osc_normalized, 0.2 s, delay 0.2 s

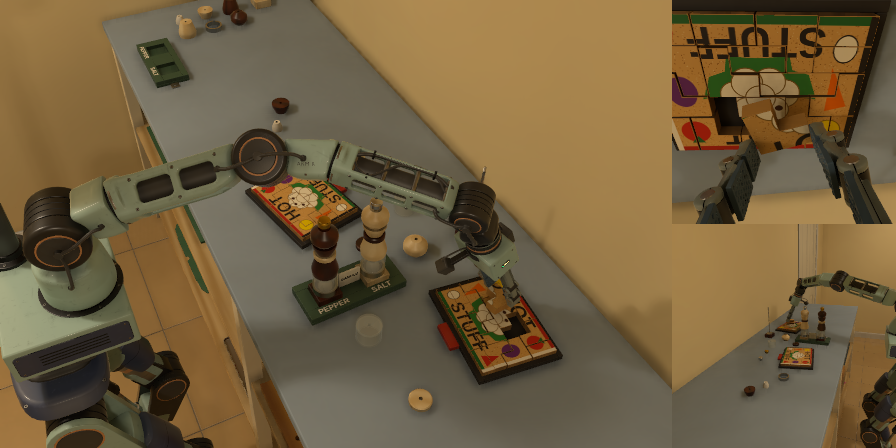R 757 -290 89, 38 0 -92, -15 99 -7, 51. Base. Camera 108 -921 1135, 30 63 -72, 90 -43 0

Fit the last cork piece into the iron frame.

[0.018, -0.091, -0.045, 0.032, -0.048, -0.109, 0.34, 0.000, 0.000, 0.000]
